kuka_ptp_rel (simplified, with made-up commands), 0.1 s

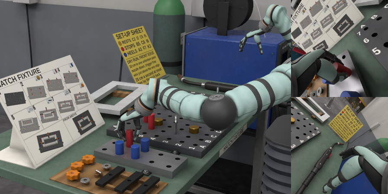R joints 19 59 31 122 113 -137 72, 407 -437 189, 0 0 -100, 100 -8 0, 81, tips 13 -10 103, 18 89 104, 3 90 105. L joints 45 73 -41 100 71 -75 77, 554 380 32, 0 -1 -100, -97 -26 0, 17, tips 13 -24 104, 18 -54 106, 3 -54 105. Torso joints 249. Base. Camera -166 1516 623, 48 -82 -32, -86 -50 0

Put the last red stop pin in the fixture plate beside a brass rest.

L: PTP_REL {A1 0.37, A2 0.29, A3 0.14, A4 0.23, A5 0.65, A6 -0.51, A7 0.08}
L: GRIP(1.9)
L: SET_thumb({thumb_x 0.0, thumb_y -1.7, thumb_z -0.9})
L: SET_index({index_x 0.7, index_y 1.0, index_z -0.8})
